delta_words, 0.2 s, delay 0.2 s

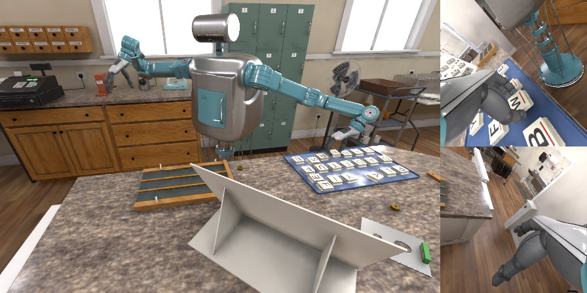R -503 228 1044, 0 100 0, -63 0 -77, 96, tips 15 -12 123, 21 106 124, 4 106 125. L 567 508 874, -2 100 0, 99 3 15, 38, tips 15 -20 124, 21 -73 125, 4 -74 125. Base. Camera 542, 0 48 88, 100 1 0

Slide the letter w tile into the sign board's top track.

R right 0 L left 70 up 23 near 26 tipnear 1 close 15t501486498i500509499m500505499 B500500500
